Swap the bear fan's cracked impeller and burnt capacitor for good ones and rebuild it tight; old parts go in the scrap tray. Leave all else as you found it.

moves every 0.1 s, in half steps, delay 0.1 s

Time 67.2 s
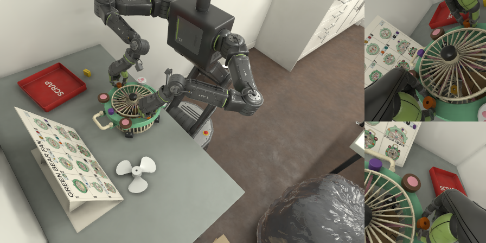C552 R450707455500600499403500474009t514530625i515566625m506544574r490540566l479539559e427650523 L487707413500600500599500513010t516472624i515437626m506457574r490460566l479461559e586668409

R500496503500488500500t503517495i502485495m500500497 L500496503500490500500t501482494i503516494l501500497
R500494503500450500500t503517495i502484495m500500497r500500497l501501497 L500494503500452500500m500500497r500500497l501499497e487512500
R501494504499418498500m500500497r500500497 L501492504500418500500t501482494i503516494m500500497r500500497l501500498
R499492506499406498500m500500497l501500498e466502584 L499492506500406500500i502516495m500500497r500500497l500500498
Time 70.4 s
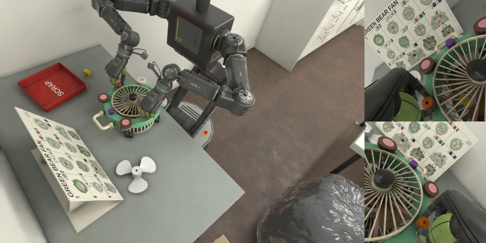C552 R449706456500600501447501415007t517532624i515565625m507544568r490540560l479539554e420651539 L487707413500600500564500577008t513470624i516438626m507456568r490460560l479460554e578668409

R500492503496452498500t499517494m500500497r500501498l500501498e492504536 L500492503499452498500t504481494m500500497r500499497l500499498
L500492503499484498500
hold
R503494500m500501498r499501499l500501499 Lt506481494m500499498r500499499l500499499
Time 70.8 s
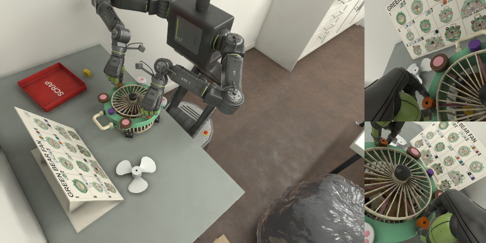C552 R449706456500600499475499403007t517532624i515565625m507544564r490541558l479540552e418652548 L487707413500600500537500593008t512470624i516438626m507456565r490459557l478459552e568669409

hold
Rt500511497i502489497 Lt503488497i501511497
R501498502t500503499i500497499m500499501r501500500l500499500 L500498503500502500500t500497499i500503499m500501501r500501500l500501500
R501500502500502500500t500499500i500502500r501499501 L501500502500504500500t499502500i500499500l500501501
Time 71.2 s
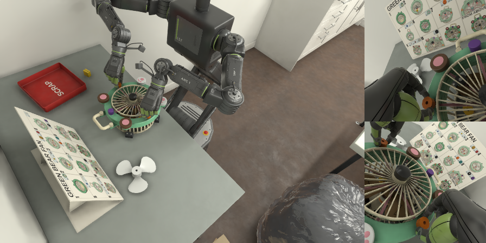C552 R449706456500600499475499403008t516532625i515565625m507545563r490542557l478541551e418652548 L487707413500600500537500593009t513471624i516437626m507455563r490458556l478459551e568668409

R501500502500504500500t500497500i500504500l500499501 L502500503500504500500t500504500i500497500
R501500502500514500500t500497500 L502500503500514500500t500505500i500496500
R501500502501546502500 L501500502500546500500t500503500
R503500500501576502500t500497500i500499500m500500503r500500502l501500502 L503498500500576500500i500497500m500500501r500500501
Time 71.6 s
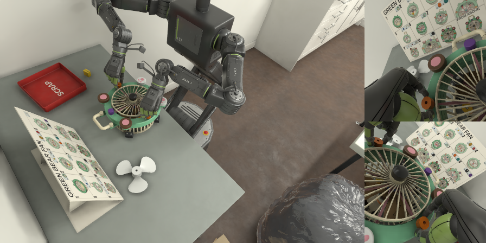C552 R449706456500600499466499406013t516528625i515568625m507544564r491541558l478540552e418652547 L487707414500600500547500588015t512475624i516434626m507457564r490459557l478459552e569669409

R504498499501590502500t499497500i500499500m500500506r499500504l501499503e521488426 L504498499500588500500t502500500m500500505r500500504l500500503
R503498500501592502500t499506500i500496500m499500510r499499508l501499507 L504500499500590500500t503494500i500506500m499500510r500500509l501502507
R501496502501592502500t499506500i500496500e535490418 L503500500501592502500e548496503
R501498502501580502500t499506500i500495500r500500504l500500504 L501498502501580502500i500507499r500500505l501501504
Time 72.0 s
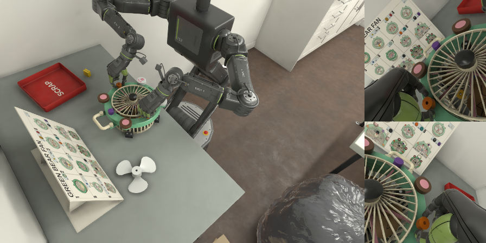C552 R450706456501600499415500447011t516529625i515567625m506543572r490540564l479539557e423651533 L487707413501600500591499542012t514473624i516435626m506457571r490460563l478461557e582669409

R500498503501546502500t500502500i500499500 L500496500500546503500t501500500
R501498504501518502500t502508498i501493498m500500499r500500499l500500499 L500498503501518502500t500493498i501509497m500500499r500500499l500499500
Rt503515495i502486496m500500497r500500497l500500497 L500498503500506500500t499486496i502514496m501500497r500500497l501500498
R500498503500492500500t503518494i503483495l501500497 L500496503500492500500t500481494i503518494l501500497
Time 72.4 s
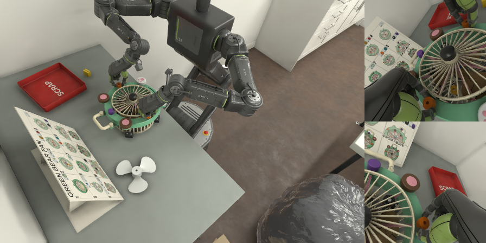C552 R450706455500600499403500474008t515531625i515566625m506544574r490540565l479539559e427650523 L487707413500600500599500513010t516472624i515438625m506457573r490460565l479461559e586669409

R500496503500458500500m500500497r500500497l501501497 L501494504500456500500m500500497r500500497l501500497
R500494503500424500500t502517494i502482494m500500497r500500497e468494567 L501494504502424499500m500500497r500500497l501500497
R499494506499408498500m500500497l500501498 L498492504500410500500m500500497r500500497
R501494504499406498500m500500497r500500497l500500498 L498492504500406500500m500500497r500500497l500500498
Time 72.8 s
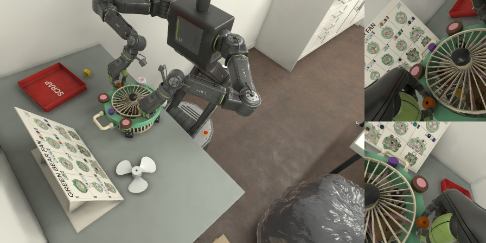C552 R450706456500600500420500440007t517532624i515565625m506544570r490540561l479540555e424650530 L488707413500600501587499549008t513471624i516439625m507456569r490460561l479461555e584668409

R501494504499406498500 L498492504500404500500
R501494504499412498500m500500497r500501497l500501498e483508566 L500492503499414498500m500500497r500499497l500499498e417492503
R500494503499448498500 L501492504499448498500
R501494502499482498500t499517494m500500497r500501498l500501498 Lt506483495m500500497l500499498
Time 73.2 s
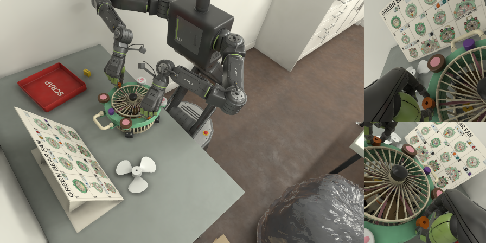C552 R449706456499600500472500404007t517532624i515565625m506544566r490541558l479541553e419652546 L487707413500600500540500591008t512471624i516439625m507456566r491459558l479460553e570668409

R503498500499498498500 L501494502
L501494502500500500500m500499498r499499499l500499499
R501498502m500501498r500501499l500501499
hold
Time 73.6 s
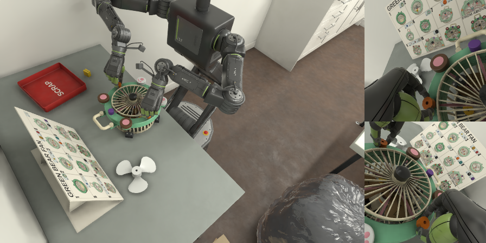C552 R449706456500600499475499403007t515532624i515565625m506544564r490541557l478541551e418652548 L488707413500600500537500593009t513471624i516439625m507456563r490459557l479459551e568668409

L500494503t503487497i501512497
R501494502t501517495r499501499 L500498503500502500500t501496499i500503499
R501488502 L500500503t500501500i500499500
R501486502 L501500504500504500500t500504500i500497500
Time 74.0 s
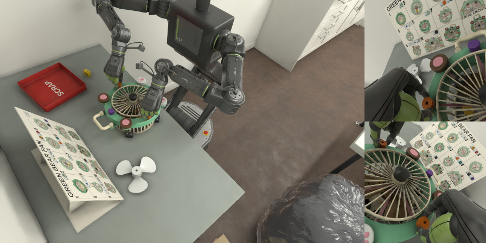C552 R449705456500600499475499403007t515532624i515565625m506545562r490542556l478542551e418652548 L487707413499600500538500592010t512472624i515437626m507455563r490458557l478459551e568668409

R501486502 L500500503500512500500t500505500i500496500
R501486502 L501500502499542498500
R501486502 L503500500499574498500t501500500i500497500m500500502r500501502l500501501
L506498501500588500500t502499500m500501506r501502503l501502503
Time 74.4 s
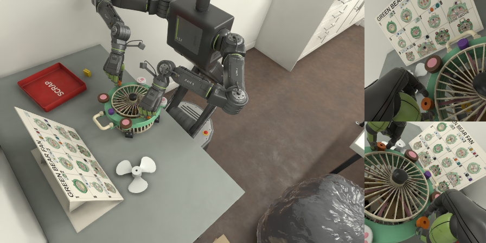C552 R449702456500600499475499403007t515532624i515565625m506545562r490543556l478542550e418651548 L487707413500600499558500582017t512476624i515433626m507455563r490458557l478459551e572668409

L504496499501592502500t502494500i500507499m500501511r500501509l501502508
L502498499501590502500i500507499e550496502
L500498500501582502500t501495500i500506500
L500496500500550503500t501499500i500501500
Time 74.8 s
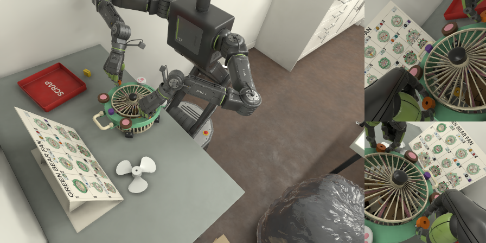C552 R449702456500600499475499403007t515532624i515565625m506545562r490543556l478542550e418651548 L487707413501600500596499529011t515473624i515437625m507457574r490460565l479461559e584668409

L500498500500520503500t500492498i501507498m500500499r500500499l500499499
L501498502500506500500t499485495i502513495m500500497r500500497l500500497
L501498502500494500500t500482494i503515494
L501496502500460500500t499483495m500500497r500500497l501500497e490508500
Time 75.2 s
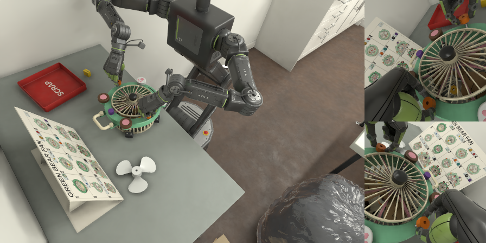C552 R449702456500600499475499403007t515532624i515565625m506545562r490543556l478542550e418651548 L487707413500600500599500513009t516472624i515439625m507456572r490460564l479461557e586668409

L501492502500426500500t500482495i503516495m500500497r500500497
L500492503500410500500i502516495m500500497l501499498
L500492503500406500500m500500497r500500497l500500498
L500494503500406500500e424492500
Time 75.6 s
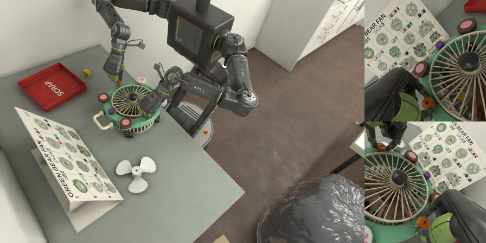C552 R449702456500600499475499403007t515532624i515565625m506545562r490543556l478542550e418651548 L487706413500600500578500563008t513471624i516438625m507456569r490460561l479460555e582669409

R501498502 L500498503500412500500t503483495m500500497r500499497l500500498
L500498503499444498500
L501500502500480497500t504483495m500500497r500499498l500499498
hold
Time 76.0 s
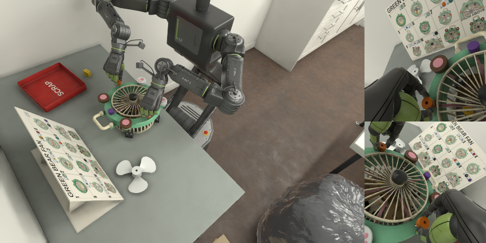C552 R449702456500600499475499403007t515532624i515565625m506545562r490543556l478542550e418651548 L487706413499600499538501593008t513471624i516438625m507456565r490459558l479460552e568669409

L502498503
R501496502 L501496504m500499498r500499499l500499499
R500486503 L500486503
R498474504 L501472502
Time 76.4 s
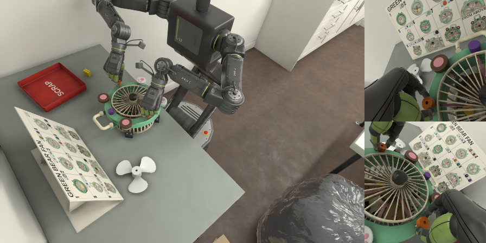C552 R449702456500600499475499403007t515532624i515565625m506545562r490543556l478542550e418651548 L487706413500600500537500593009t514471624i516438625m507456563r490458556l478459551e568668409

R496472508500504500500 L506462498500502500500
R493476513500510500500 L510460493500504500500
R487490520500514500500 L516474485500508500500
R483510523500518500500 L522494476500512500500
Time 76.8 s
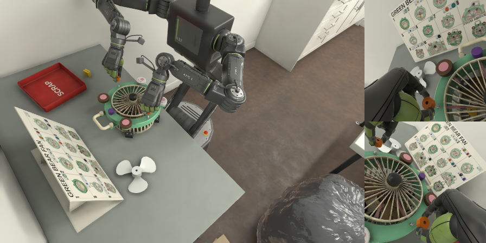C552 R448696458500600499470499405007t515532624i515565625m506545562r490543556l478542550e419649550 L488698412500600500540500592009t514471624i516438625m507455562r490458556l478459551e568665409

R479532529501522502500e496508518 L526518472500516500500
R477550533501524502500e494516522 L528538468500518500500
R474566535500526500500e494530522 L530560467500518500500
R472578536500526500500e494538522 L530574467498520501500
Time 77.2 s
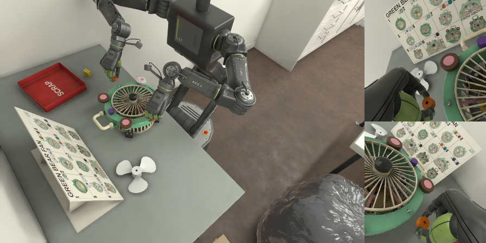C552 R443705464500600499455500411007t515532624i515565625m506545562r490543556l478542550e418651554 L494704405500600500550500586009t514471624i516438625m507455562r490458556l478459551e578667409

R472582536501526502500 L530582467498520501500
R476580534501524502500 L530582467500518500500e556522510
R481574527500520500500 L528578471501516502500
R484564522500516500500 L523568477500512503500
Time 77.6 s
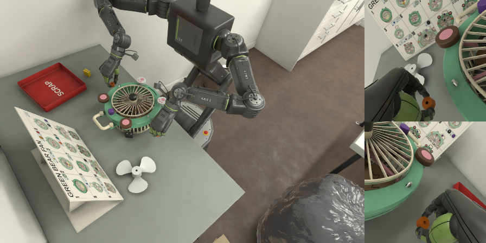C552 R437723471500600500439500421007t515532624i515565625m506545562r490543556l478542550e417659558 L500722398501600500562499578009t514471624i516438625m507455562r490458556l478459551e591673410

R489552516498510501500 L515558486498508501500
R496542511498506501500 L508546494500504500500
R499532506 L505534496500502500500
R500520503 L502520499
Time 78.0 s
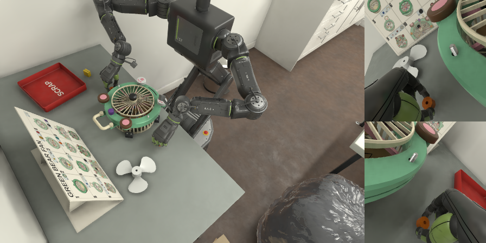C552 R435734474500600499434499425007t515532624i515565625m506545562r490543556l478542550e417666560 L503735395500600500567500575009t514471624i516438625m507455562r490458556l478459551e596678412

R501508502 L501510502
R501500502t501513496i502486496 Lt503487497i502512496r500499500
R501500502500502500500t500504499i501496499 Lt501496499i500504499
Rt500499500i500501500 L501496502500502500500t500501500i500499500r500501500
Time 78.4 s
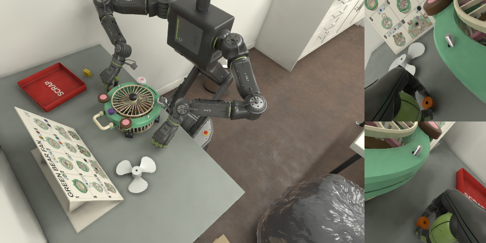C552 R435736474500600499433499425008t515532624i515565625m506545562r490543556l478542550e417668559 L503737395500600500567500574009t515471624i516438625m507455562r490457556l478459551e596679413

R501498502t500497500i500504500 Lt500503500i500497500r500501500
R501496502t500496500i500505500 L500494500500498500500t500505500i500495500
R500494500500498500500t500488500i500511500m500499505r500500503l500498503 L500492500t500510500i500489500m500501505r500501504l500501501
R498492501t500490500i500507500m500499506r500499504l500499503 L500492503t500506500i499491500m500501506l500502505
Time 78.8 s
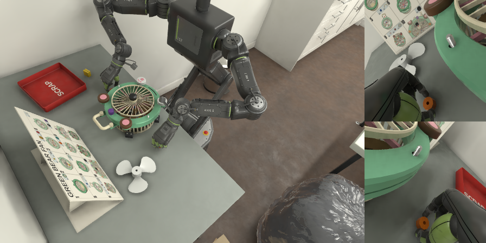C552 R435736474500600499433499426014t515528625i515569625m506545563r490543556l478542551e417668559 L503736395500600500567500575016t514476624i516434626m507455562r490458556l478459551e596679413

R500494503500500500500t500494500i500502500m500500507r500498507l501498506 Lm499500506r500501507l500501504
Rm500500506r500500504l501499503 L501496502t501500500i500499500m499500506l501501506
Rm500500505r500500504l501498503 Lm500500506r499500504
Rl501499503 Ll501500504
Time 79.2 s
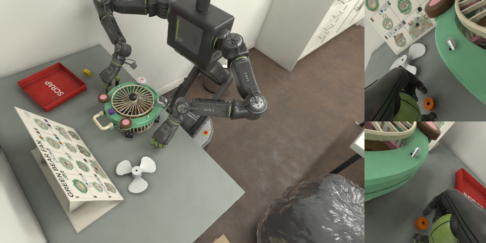C552 R435735474500600499433500426024t515520625i515574625m506544571r490541562l478540556e417667559 L503736395500600500567500575024t515480624i515426626m506456571r491460564l479461557e596679412

Rm500500502r500500502 Lm500500502r500500502l500500502
Rr500500502
Rl500500501
Rr500499501 L503498500
hold
